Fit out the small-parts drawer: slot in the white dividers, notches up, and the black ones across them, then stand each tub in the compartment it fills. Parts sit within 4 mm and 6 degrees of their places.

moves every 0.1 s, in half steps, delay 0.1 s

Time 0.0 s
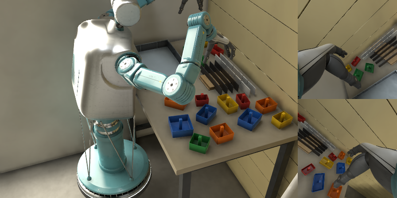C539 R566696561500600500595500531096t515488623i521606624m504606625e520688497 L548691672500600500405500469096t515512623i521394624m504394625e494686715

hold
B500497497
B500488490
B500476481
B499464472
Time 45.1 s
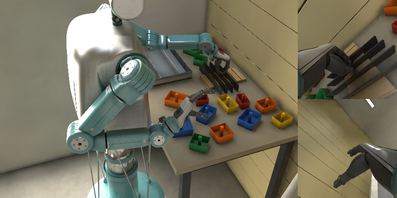C539 R547704495594510531510401503096t515488623i521606624m504606625e431715466 L588763632500600500405500468009t515465624i521441626m505442626e493712631

L500512500t500496500i500506500m500506500
L500506500t500496500i500505499
Lt500498499i500502499m500501499
Lt501494497i499503498m500501498
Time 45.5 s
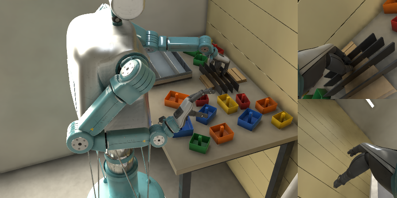C539 R547704495594510531510401503096t515488623i521606624m504606625e431715466 L588766632500600500405500468000t515462625i522447626m505447626e493713630

Lt501491497i499505498m500502498
hold
hold
Lm500503499
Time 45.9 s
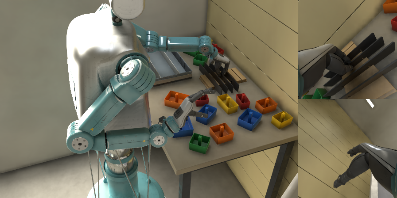C539 R547704495594510531510401503096t515488623i521606624m504606625e431715466 L588766632500600500405500468000t515461624i521447625m504447625e493713630

L502500500
hold
hold
L500500498
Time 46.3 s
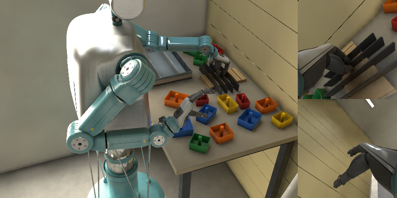C539 R547704495594510531510401503096t515488623i521606624m504606625e431715466 L588766632500600500405500468000t515461624i521447625m504447626e493713630

hold
L500494500
L500482500
L500460500
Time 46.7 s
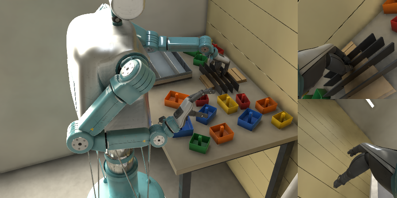C539 R547704495594510531510401503096t515488623i521606624m504606625e431715466 L588766632500600500405500468000t515461624i521447625m504447626e493713630

L500436500
L489424505500506500500
L467426509500520500500
L448442514498530500500
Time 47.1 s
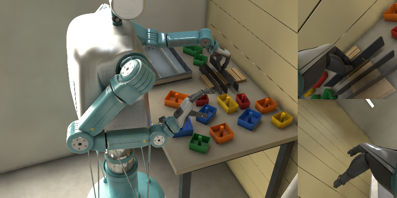C539 R547704495594510531510401503096t515488623i521606624m504606625e431715466 L588754632500600500405500470000t515461624i521447625m504447626e492711634

L439462513496534501500
L439478513496536501500
L439490513498538500500e443488549
L440494515498538500500
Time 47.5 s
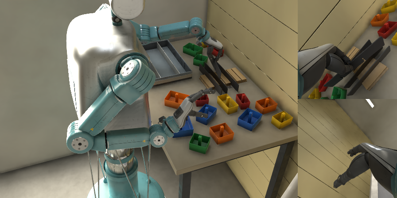C539 R547704495594510531510401503096t515488623i521606624m504606625e431715466 L576744635500600499400500493000t515461624i521447625m504447626e481710645

L440498515496536501500
L440500515496536501500
L440502515496536501500
L440502515498536500500
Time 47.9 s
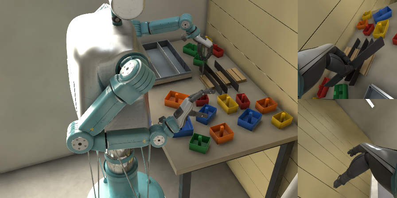C539 R547704495594510531510401503096t515488623i521606624m504606625e431714466 L563744638500600497402500520000t515461624i521447625m504447626e470707653

L440502515498536502500
L442500515498536502500
L442500515497536503500
L439500513497536503500
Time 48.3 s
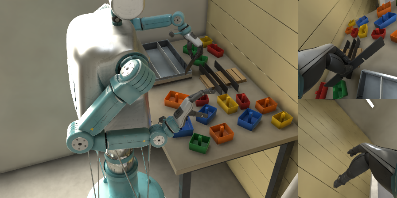C539 R547704495594510531510401503096t515488623i521606624m504606625e431714466 L550744641498600497411500545000t515461624i521447625m504447626e460704659

L440500515498536502500
L439502513498536502500
L442500515498536502500
L442500515498536502500
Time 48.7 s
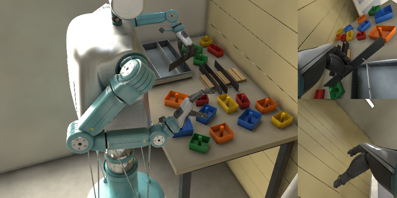C539 R547704495594510531510401503096t515488623i521606624m504606625e431714466 L537744644496600496426500567000t515461624i521447625m504447626e453700662

L442502515498536502500
L439504513498536502500
L439508513498536502500
L444510514498534502500
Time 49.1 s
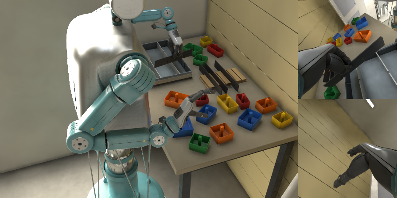C539 R547704495594510531510401503096t515488623i521606624m504606625e431714466 L524744647494600496447500585000t515461624i521447625m504447626e447697664

L451514511498530502500
L463514508500522502500
L477516505500514502500
L488512503500508502500
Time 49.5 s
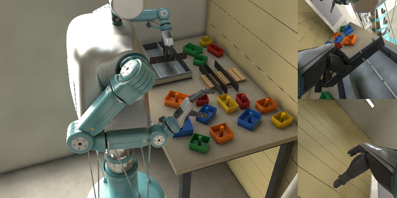C539 R547704495594510531510401503096t515488623i521606624m504606625e431714466 L514747650492600497466500594000t515461624i521447625m504447626e444695665

L496506501
hold
hold
L500502500
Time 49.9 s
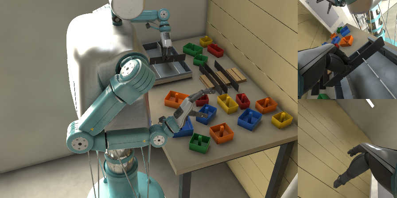C539 R547704495594510531510401503096t515488623i521606624m504606625e431714466 L512749650491600497469500595000t515461624i521447625m504447626e444695665

L502506502496500499500
L502510502494500499500
L502512502494500499500
L500510502
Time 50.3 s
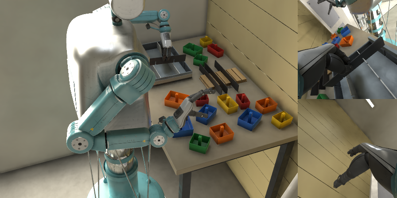C539 R547704495594510531510401503096t515488623i521606624m504606625e431714466 L513750650491600495469502595000t515461624i521447625m504447626e444696665

L500508500
L500508500
L500510500
L500512500
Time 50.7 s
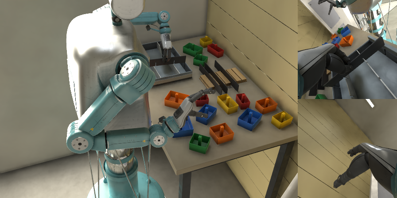C539 R547704495594510531510401503096t515488623i521606624m504606625e431714466 L513752650492599494469504595000t515461624i521447625m504447626e445697664

L500512500
L500508500
Lt499492497i500504498
hold
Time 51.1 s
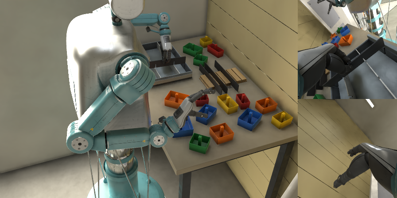C539 R547704495594510531510401503096t515488623i521606624m504606625e431714466 L512754650491599494469504595000t515461624i521447625m504447626e445698664

hold
L500494502
L500488502
L500486500
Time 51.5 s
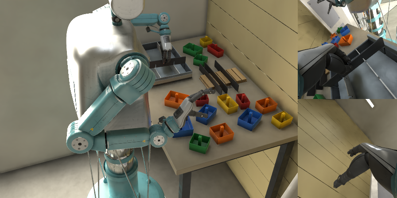C539 R547704495594510531510401503096t515488623i521606624m504606625e431714466 L513754650492599494469503595000t515461624i522447625m504447626e445698664

L500486498
L502486500497500505500
L504484501495502507500
L504490501
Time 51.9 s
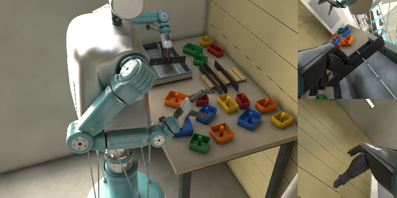C539 R547704495594510531510401503096t515488623i521606624m504606625e431714466 L513751650490599493469504595000t514461624i522447625m504447626e445697664

L502496500498500502500
L500500500
hold
L498502500
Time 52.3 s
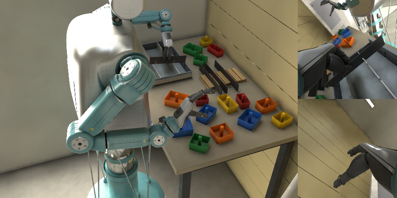C539 R547704495594510531510401503096t515488623i521606624m504606625e431714466 L513749650488599491470505595000t514461624i522447625m504447626e447697664

L496504501501500496500
L494508499500498490500
L494510499499498488500
L496510501
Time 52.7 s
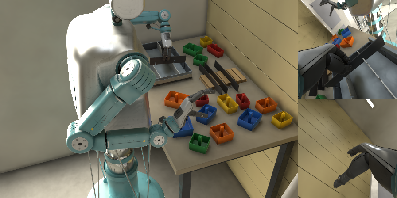C539 R547704495594510531510401503096t515488623i521606624m504606625e431714466 L513750650491599491469505595000t514461624i522447625m504447626e445697664

L500508500t501493498m500504498
L500510500
L500510500
L500512500
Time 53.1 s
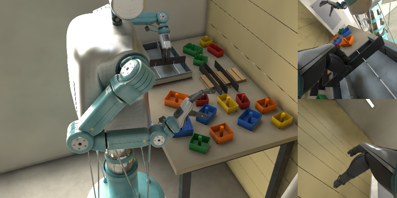C539 R547704495594510531510401503096t515488623i521606624m504606625e431714466 L512752650494599491469507595000t515461624i522447625m504447626e443697664

L500510500
L500506500
hold
hold
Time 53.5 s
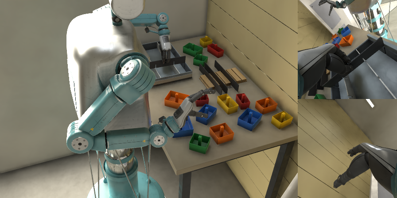C539 R547704495594510531510401503096t515488623i521606624m504606625e431714466 L512754650494599491469507595000t515461624i522447625m504447625e443698663

hold
L500496500
L500492500
L500488500
L500486500
